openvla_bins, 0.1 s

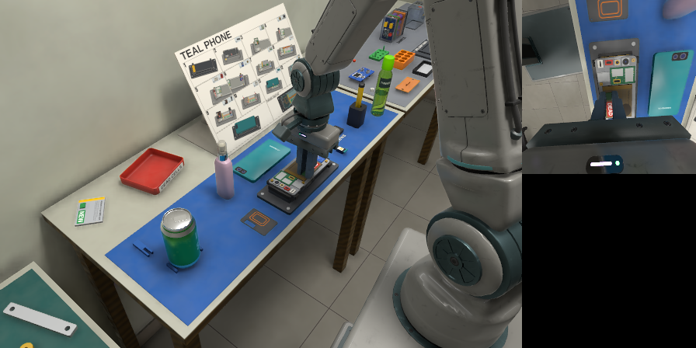R 96 -9 871, 0 75 67, -78 -42 46, 10. Base. Camera 1359, 0 -75 -67

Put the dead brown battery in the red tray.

128 127 127 128 128 128 1 128 128 128
